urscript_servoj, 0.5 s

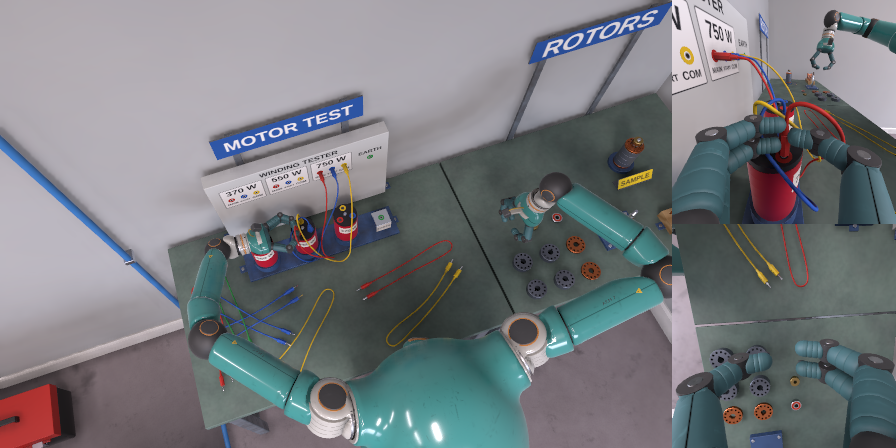R joints 100 117 -67 120 117 -78 27, 397 -377 193, 10 20 -98, 100 0 10, 22, tips 0 -20 129, 12 19 130, -12 19 131. L joints 99 72 -96 69 17 72 155, 589 178 178, 1 -100 -9, -100 -1 -1, 3, tips 0 12 129, 12 -6 131, -12 -9 130. Torso joints 395. Base. Camera -72 202 1548, 42 -9 -90, -30 -95 -5
servoj([1.7403, 2.0373, -1.1737, 2.0879, 2.0504, -1.3692, 0.4780]) # right
rq_move(210) # right
set_thumb([0.000, -0.020, 0.129]) # right
set_index([0.012, 0.019, 0.130]) # right
set_middle([-0.012, 0.019, 0.131]) # right
servoj([1.7337, 1.2480, -1.6715, 1.2019, 0.2946, 1.2641, 2.7026]) # left
rq_move(249) # left
set_thumb([0.000, 0.012, 0.129]) # left
set_index([0.012, -0.006, 0.131]) # left
set_middle([-0.012, -0.009, 0.130]) # left
set_torso([0.395])
set_base([0.000, 0.000, 0.0000])

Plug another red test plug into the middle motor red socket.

servoj([1.7405, 2.0321, -1.1727, 2.0834, 2.0493, -1.3718, 0.4794]) # right
set_middle([-0.012, 0.019, 0.130]) # right
servoj([1.7060, 1.2235, -1.6701, 1.1706, 0.2944, 1.2760, 2.6822]) # left
rq_move(255) # left
set_thumb([0.000, -0.009, 0.114]) # left
set_index([0.012, 0.012, 0.118]) # left
set_middle([-0.012, 0.010, 0.118]) # left
set_base([0.000, 0.000, -0.0001])
